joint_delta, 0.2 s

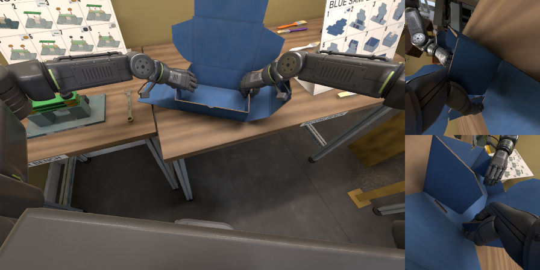R joints 95 38 -111 85 114 -35 -52, 596 -112 19, 26 -4 -97, 16 99 0, 0, tips 13 29 104, 17 39 104, 3 41 104, -10 41 101, -23 50 91. L joints 88 47 -103 94 108 -27 -78, 599 118 35, 61 -9 -79, 14 99 0, 34, tips 13 -16 104, 18 -63 105, 4 -63 105, -10 -63 103, -23 -64 92. Torso joints 689. Base. Head 6 57. Camera 123 7 466, 53 5 -84, 10 -99 0

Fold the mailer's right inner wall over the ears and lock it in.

R496498501496502499496500t502516495i499488494m500499499r500499500l500500500 L483483514468514495475492t500496500i500506500m500505500r500506500l500504500 B500500500
